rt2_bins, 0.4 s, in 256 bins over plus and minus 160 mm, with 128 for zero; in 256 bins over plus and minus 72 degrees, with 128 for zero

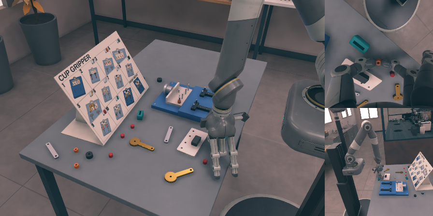R 350 103 13, 0 0 -100, -56 83 0, 10, tips 0 -19 158, 30 118 163, 0 14 160, -30 118 163. Base. Camera 228 822 750, 33 -72 -61, -91 -42 0

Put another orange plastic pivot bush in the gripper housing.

0 141 114 148 129 128 124 255 128 128 128 128 125 131 128 128 128 128 122 132 128 128 128
